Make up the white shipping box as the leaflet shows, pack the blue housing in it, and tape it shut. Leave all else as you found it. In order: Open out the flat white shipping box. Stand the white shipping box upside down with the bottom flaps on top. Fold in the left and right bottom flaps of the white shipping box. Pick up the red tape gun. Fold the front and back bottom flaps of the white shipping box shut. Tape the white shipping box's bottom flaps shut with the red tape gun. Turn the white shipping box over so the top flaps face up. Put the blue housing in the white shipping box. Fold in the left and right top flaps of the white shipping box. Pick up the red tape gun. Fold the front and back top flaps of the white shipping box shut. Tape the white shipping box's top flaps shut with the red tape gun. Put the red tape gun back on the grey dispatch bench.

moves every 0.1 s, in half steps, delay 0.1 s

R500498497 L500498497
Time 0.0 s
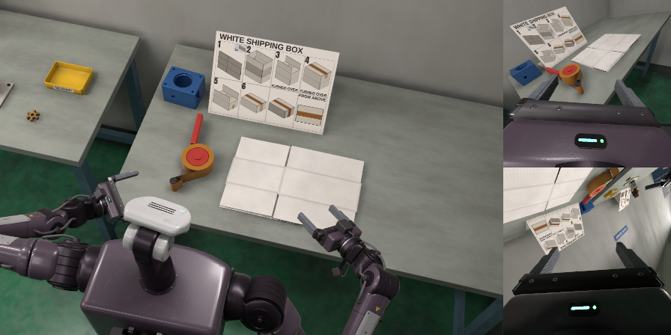C557 R556854440445519582420459456110e558863321 L432871465582527550542531415110e332802391

R500494497 L500494497
R498480499e502482501 L498480499e500484500
R498464499e502464501 L498464499e500466500
R500454497e502458501 L500452497e500456500
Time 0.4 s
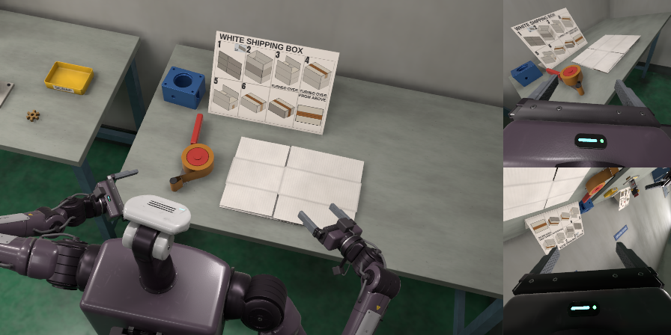C557 R556849440445519582420459456110e558859322 L432867465582527550542531415110e332798391

R500452497e503460503 L500452497e501456498
R500456497e502460501 L500456497e500460500
R500460497e500460500 L500460497e499462502
R498468499e498460499 L500468500e499468504
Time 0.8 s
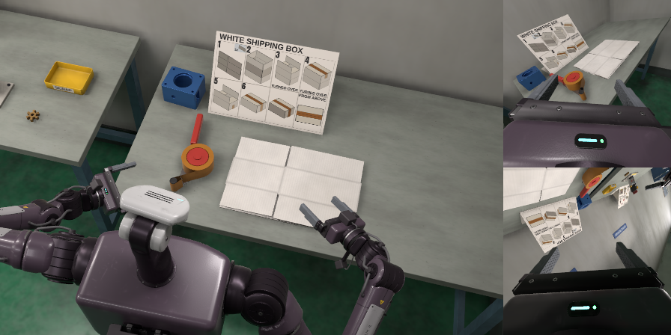C557 R556839440445519582420459456110e558850322 L432857465582527550542531415110e332788391

R498484499e498474499 L498484499e500484506
L500496497
hold
hold
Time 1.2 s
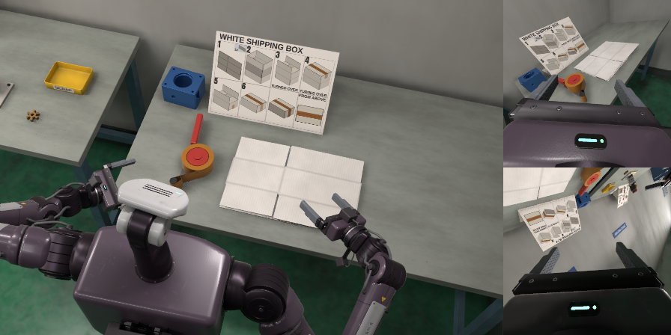C557 R556837440445519582420459456110e558846321 L433855465582527550542531415110e332786392

hold
hold
B503496498
B511487493
B519477487
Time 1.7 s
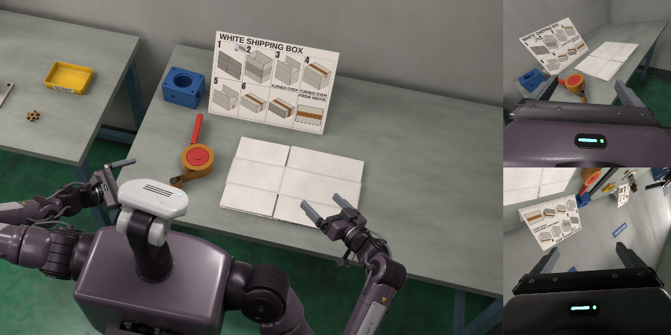C557 R557837440446519582419460457110e560846322 L435855466583527549541531414110e336786394

B526468481
B532460477
B536455475
B537454474
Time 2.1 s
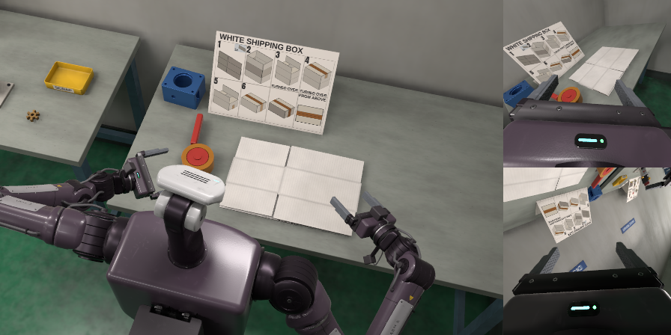C557 R585838444452519586417459462110e578846325 L464855478586527544535531412110e358786412

B537454474
B535457475
B530462478
B524470482
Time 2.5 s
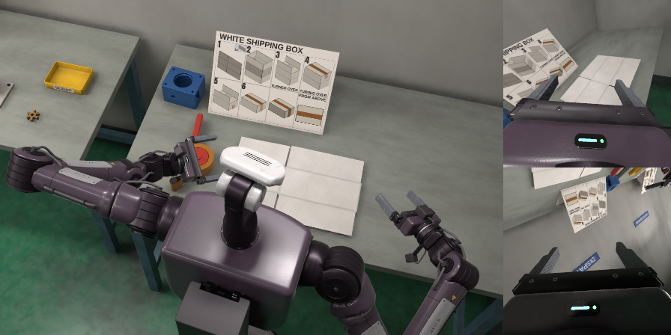C557 R614838445458519589414459469110e597846327 L496855488589528537528531409110e385786431

B517479488
B509489494
hold
hold
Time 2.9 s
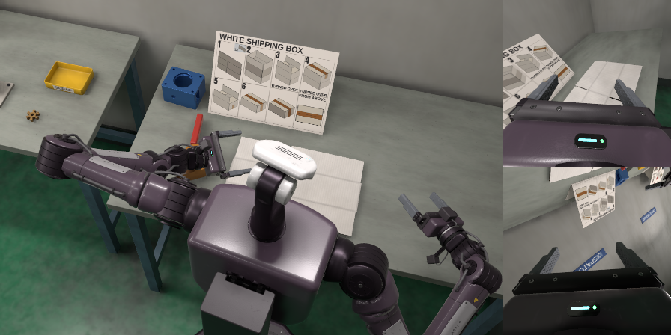C557 R623838445460519590414459471110e603847327 L506855491590528535526531409110e394785436

hold
hold
hold
hold
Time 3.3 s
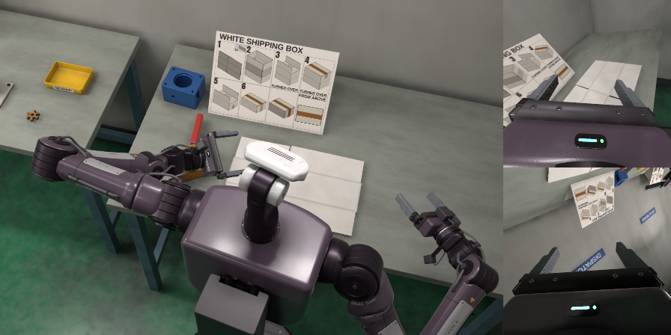C557 R622837445460519590414459471110e603846327 L505855491590527535526531409110e394786436

hold
hold
hold
hold
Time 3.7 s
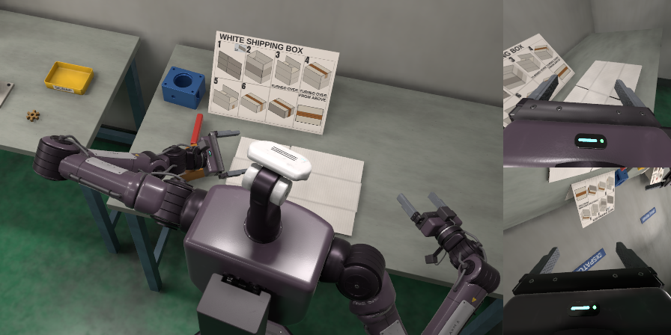C557 R622837445461519590414459471110e603846327 L505855491590527535526531409110e394786436

R509532526485506495488 L501544511472492508468
R518566552472512492476 L502588525446482517460
R522576561468516491500 L501600530441476520460
R522574558467518490470 L498596527441474523460
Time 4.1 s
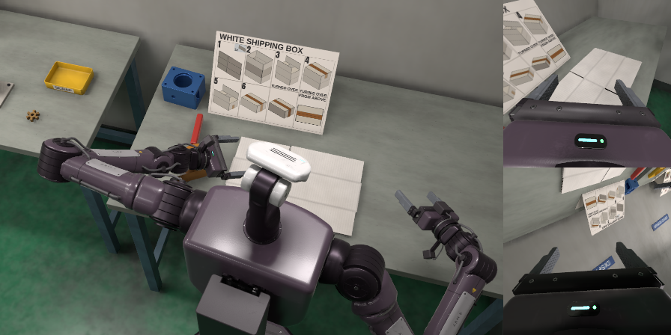C557 R625849454468536588410459484109e611844331 L506870495582547533535504406096e395795440

R521574555467518490500 L491588523444472526460
R520572554468518491500 L485578521448468530460
R520572554468518491500e553482561 L479570524453464534460
R523572554469518490500e547488571 L473560529459462539460
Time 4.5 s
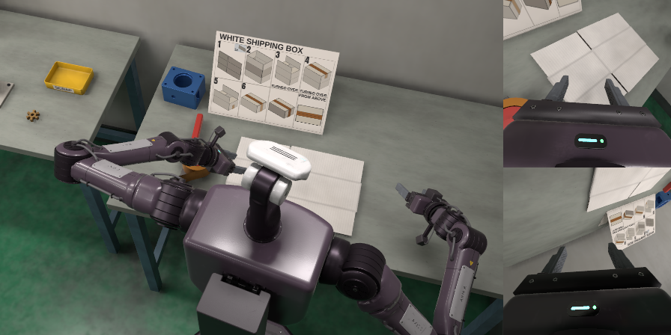C557 R629866467483559579407464506080e623839342 L503889501562574526559478422059e400808448

R523568551471518488500e537494576 L466544534465458544460
R518560544474516491500 L459526539472456545460
R511536528484510494500 L454502542485458545470
R504516511493506496500 L452484541495462540500
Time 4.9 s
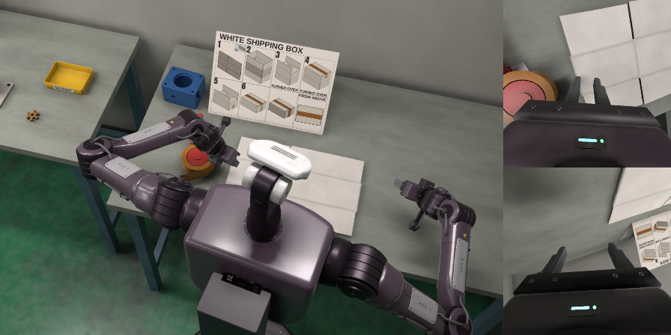C557 R633879477495573568406473522080e628839356 L494895510526594522586488451010e411818459

R500504500 L467482527499474528500
L482490511500488516500
R500498497500500500500 L490496502499496507500
hold
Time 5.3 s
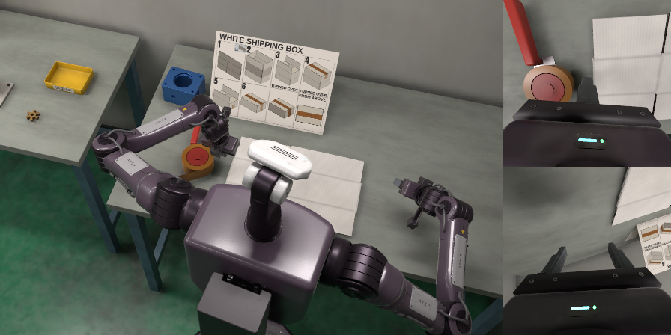C557 R634879477496574567406474523080e628839357 L489893514510597524593500462000e417820464

hold
hold
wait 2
R498496496 L500498497
L498498496
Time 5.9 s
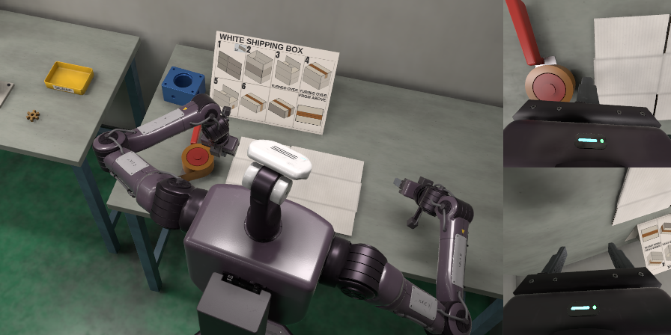C557 R634879478496574567406474523080e628839357 L489893515510597524593500462000e417820464

hold
hold
hold
L500530497
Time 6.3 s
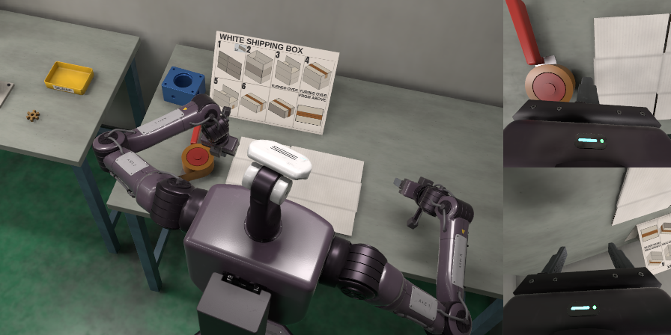C557 R634879477496574567406474523080e628839357 L489893514510597524593500462000e417820464

L501560498
L500566500
L500558500
L503546497503498500500
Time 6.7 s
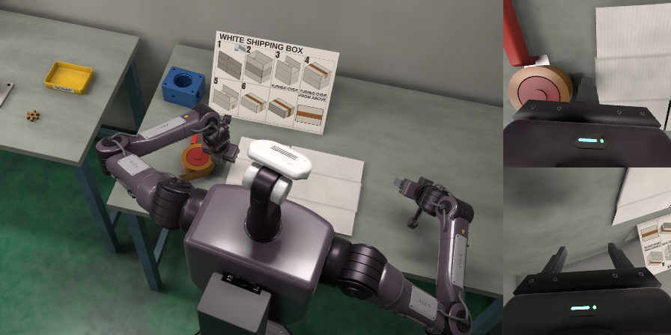C557 R634879477496574567406474523080e628839357 L490906515510597523593500462000e419824463

L507532495
R498498496 L522516493
L540504487
L558498484501502498500e540514521
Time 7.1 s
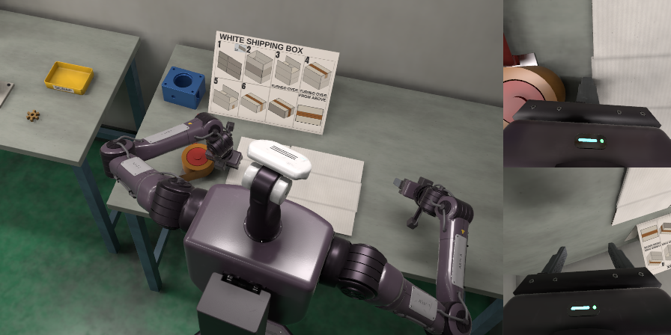C557 R633879477496574567406474523080e628839357 L495911513509596525593500463000e422828464

L567498480503506497500
L558496484510516495500
L543496487515526492500
L533496489519528487500
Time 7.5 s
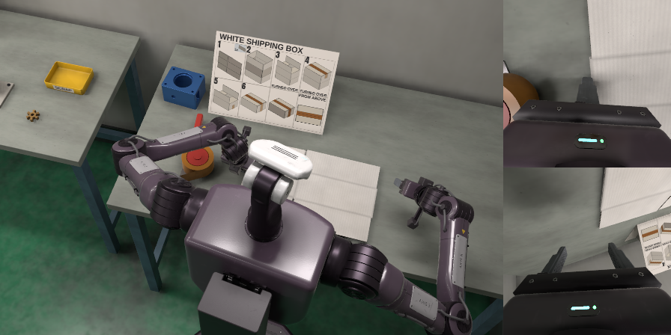C557 R634879477496574567406474523080e628839357 L508911510516594529588500452000e426830465

L530498489520530486500
L529498491519530487500
L529498491517530486500
L531498492516530485500
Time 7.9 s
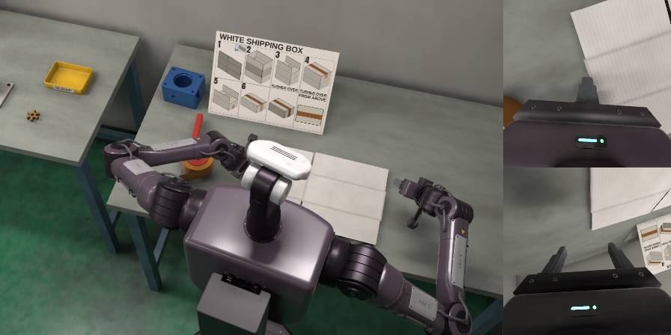C557 R634879477496574567406474523080e628839357 L515910508533587537575500434000e421829462

L529498491514530483500
L529496491516530482500
L526496491514530480500
L528498489511530481500
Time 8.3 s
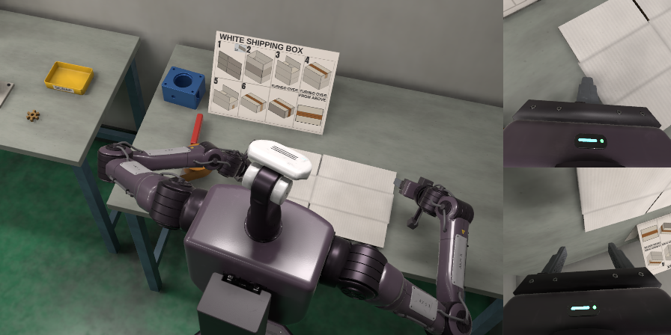C557 R634879477496574567406474523080e628839357 L522910507552577536557500418000e417828459

L528498492511528481500
L529498491510530479500
L528498489510530479500
L526498491508526481500
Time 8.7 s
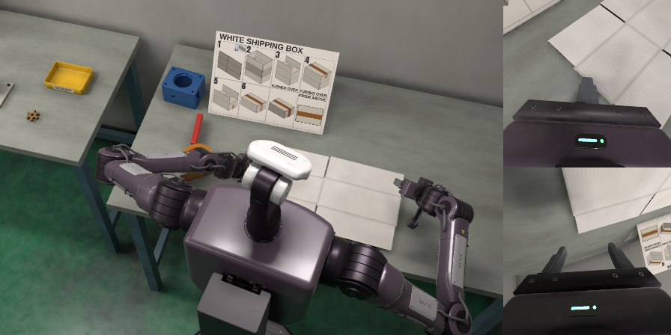C557 R634879477496574567406474523080e628839357 L528910505571565528537500407000e417829459

L523498491506524481500
L516498493503516487500
L505498497501508496500
hold
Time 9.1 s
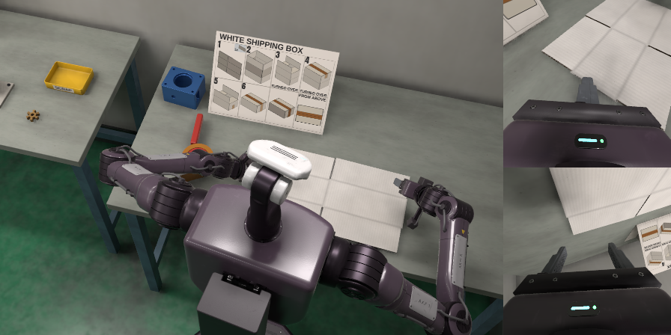C557 R634879477496574567406474523080e628839357 L532910504579557520525500403000e419831459

L500500497
hold
hold
R495538490500502500500 L494504498500506500500
R490580481500504500500 L490506499500510500500
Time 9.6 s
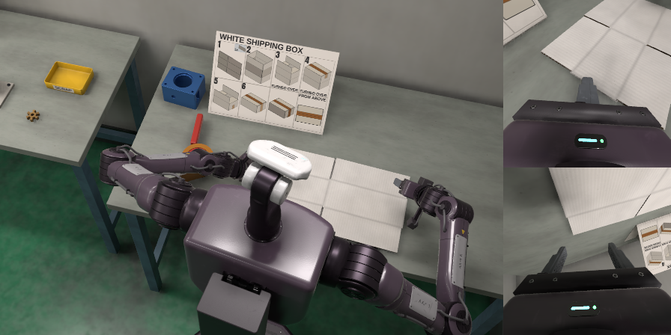C557 R633883477497574567406474524080e627840356 L532910504580557518523500403000e419830459

R487594478500506500500 L492504501
R487590481500506500500 L494500500500502500500
R485572487e472526492
R481550494501502498500
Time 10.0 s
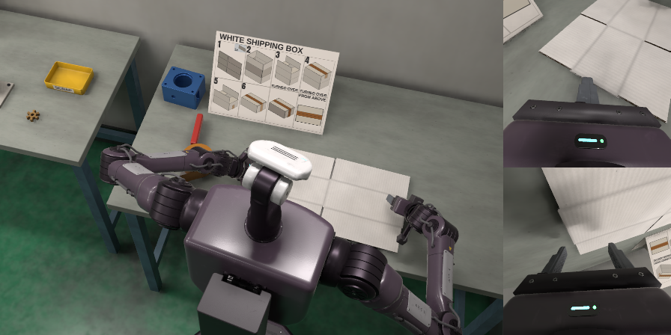C557 R631902473499574567407474527080e621845351 L531910504580557516520500402000e419830460

R480524502
R475506505
R474498506
R474498506
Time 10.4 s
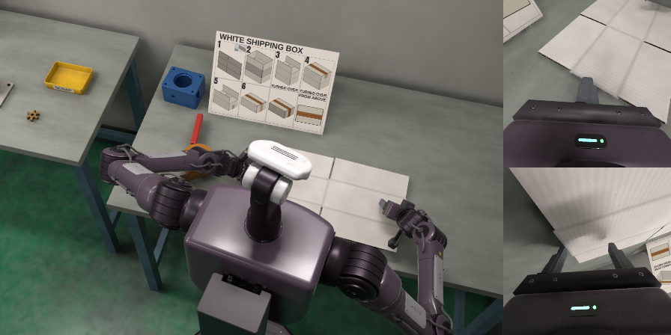C557 R627906474500574567407475528081e619847351 L531910504580557516520500402000e419830460

R469496508
R464496509
R468492507
R472490505
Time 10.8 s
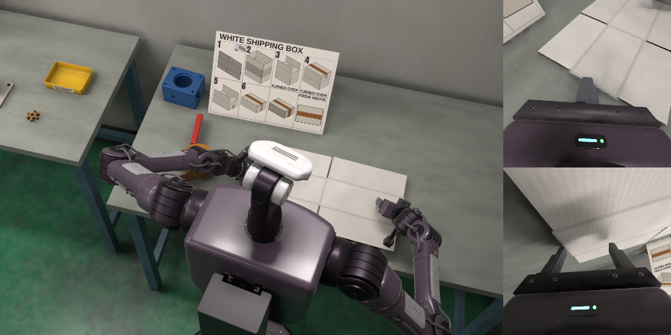C557 R625905474503574567407477530082e619848351 L529910505579558517520500402000e418829459

R475488505
R478488505
R478486505
R478484505
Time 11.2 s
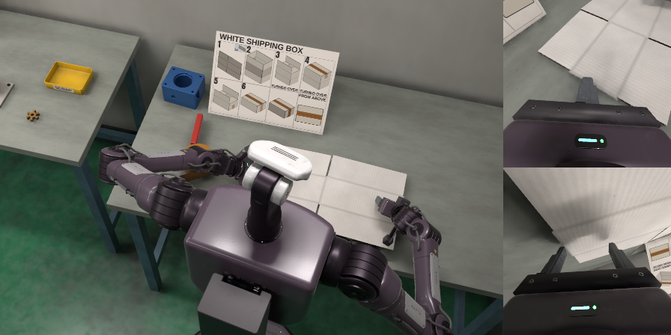C557 R624903475503574567407477530082e619847351 L529910505580558517520500402000e418829459

R479484503
R480484502
R482482503
R482480503
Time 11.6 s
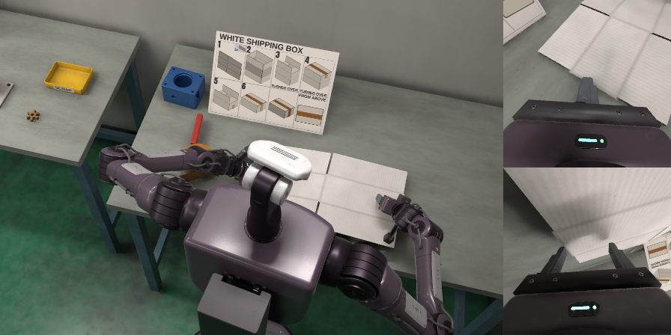C557 R624899475502574567407477529082e620846352 L529910505580558517520500402000e418829459

R482478503
R483478501
R483478501e499504507
R482476503e498506509
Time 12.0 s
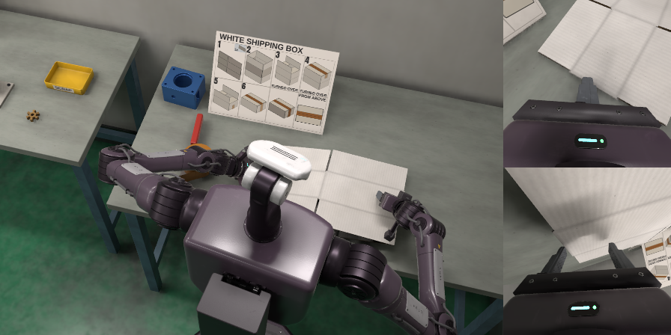C557 R623894475502574567407476529081e621846352 L529910505580558517520500402000e418829459

R482474503
R482474503
R485482503
hold
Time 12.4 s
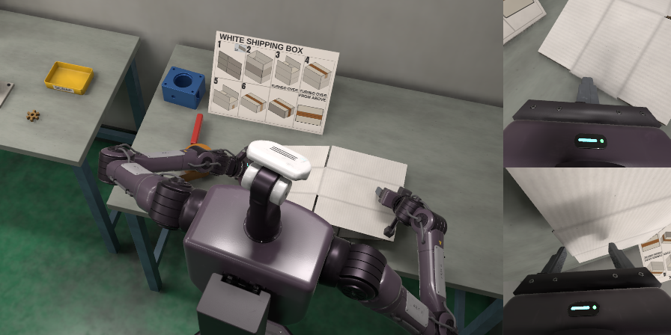C557 R622889475502574567407476529081e622845353 L529910505580558517520500402000e418829459

hold
hold
R479478503
R467454508
R454444511
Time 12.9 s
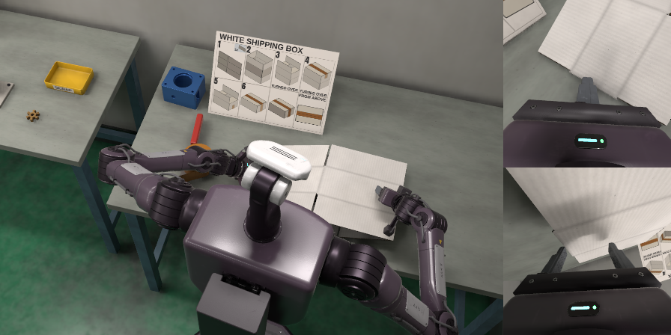C557 R620886476501574567407476529081e623845354 L529910505580558517521500402000e418829459

R446444514
R439448516
R432452518
R428462520e489520562
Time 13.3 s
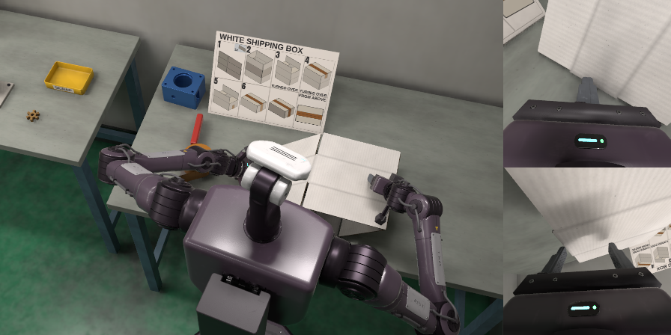C557 R610873479502574568407476529081e624846363 L529910505580558517521500402000e418829460

R427470522e484522565
R424480522497496503500e489510569
R424490522496496499500e500492571
R428500520495498493500e505482575
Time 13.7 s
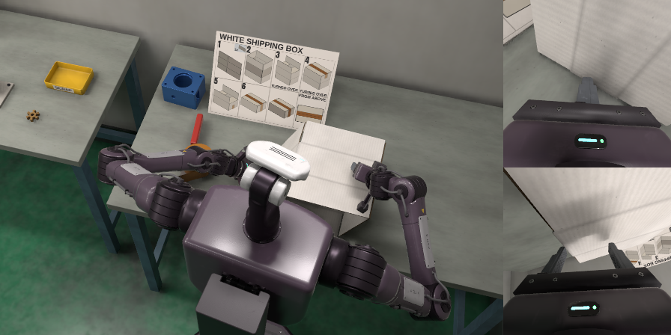C557 R595865483503574567407478529081e623847379 L528910505580558517521500402000e418829459

R435508518493498486500e500478584 L515500489
R446512514492498488500e499472581 L505490491
R456514512492498491500e517444572 L490478494
R458514509494498492500e530410573 L475466492
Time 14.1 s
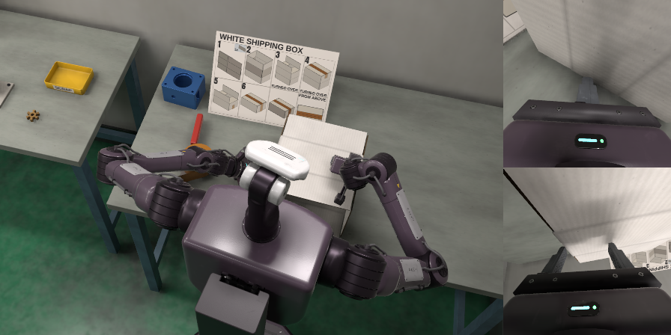C557 R582864487513576564405491529080e624838398 L528909505580558516520500402000e417828459

R455520509495498490500e519394579 L455466464
R448524511495500490500e498402585 L441466434
R448532511e477430573 L437466423
R451538511e468460557 L440468423
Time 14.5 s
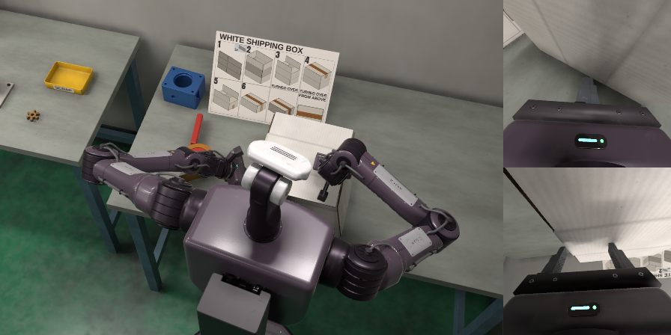C557 R571866491518575563404498529080e624818416 L517902494580557516520500402000e405817451

R457542511e466472550 L444468421
R461546509e461472549 L445466422
R461546512e455476546 L446468425
R463538510e458488537 L451472434
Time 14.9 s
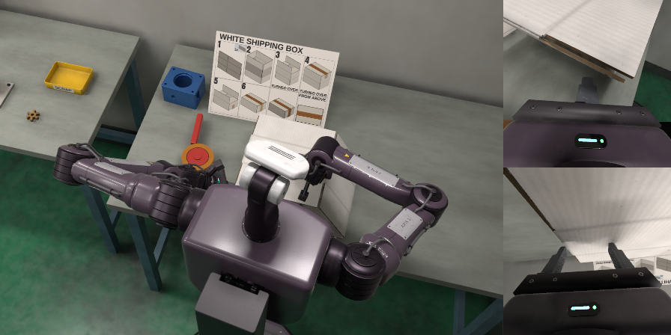C557 R560875494518576562404499529080e616812426 L504895477580558516520500402000e396801442

R479522503 L468484457
R494512498497498497500 L487492478
hold
hold
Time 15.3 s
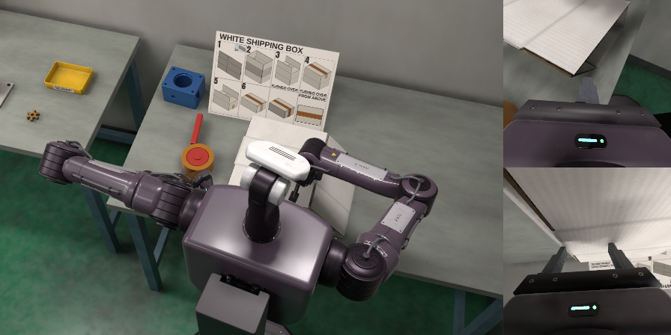C557 R556877496518576563404499529080e613811428 L498891469580557516520500402000e394795439

hold
hold
hold
hold
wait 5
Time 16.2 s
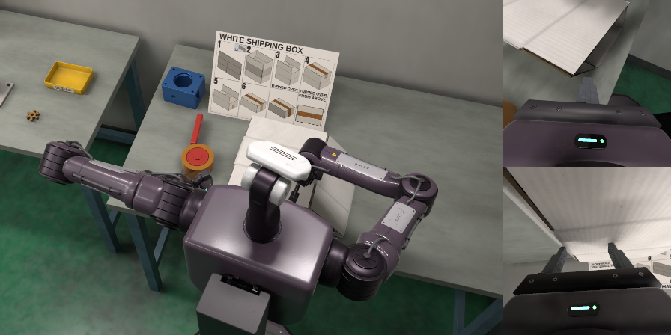C557 R556877496518576563404499529080e613811428 L498891470580557516520500402000e394795439

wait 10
R505504494
R530480486e523468491
R561454478e545426478
R579442472e561424460
R585448468e562452440
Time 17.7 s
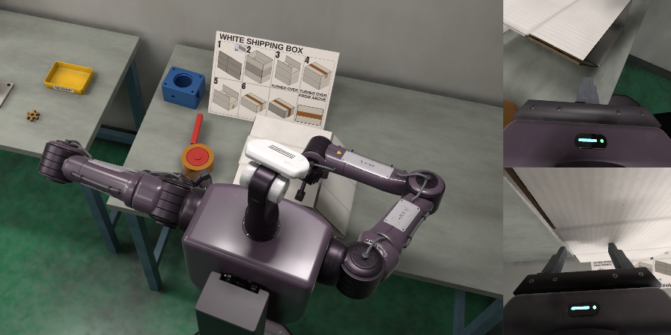C557 R564871493518576562404500528080e622800423 L498891470580557516520499402000e394795439

R587456469e559470427
R587460472
R583464473
R575470474
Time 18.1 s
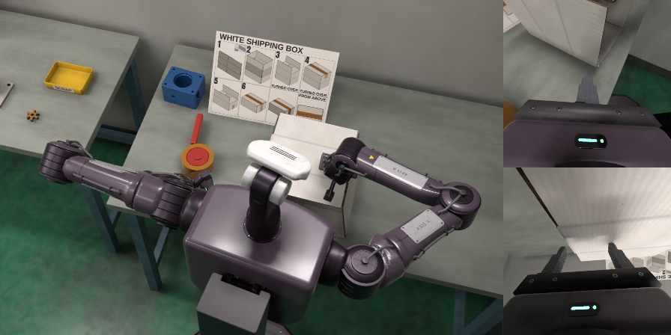C557 R583862487518577562404500528080e635795405 L498891470580557516520500402000e394795439

R550480482 L500500497
R523490491
hold
hold
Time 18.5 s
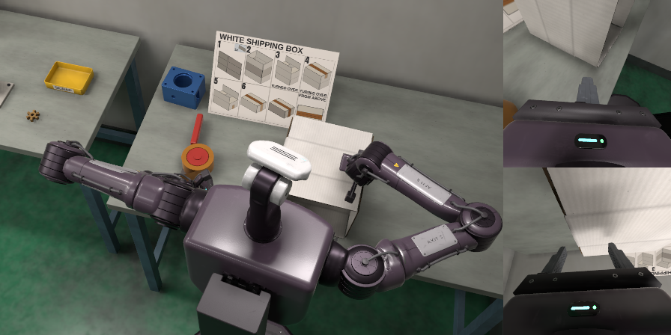C557 R592858484518577562404500528080e639794397 L498891469580557516520500402000e394795439

hold
R501498496
R501498496
hold
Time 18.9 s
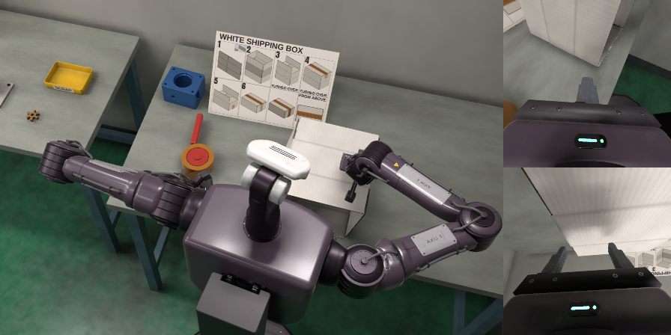C557 R592858484518577561404500528080e639794397 L498892470580557516520500402000e394795439

hold
R503500497
L503498497
hold
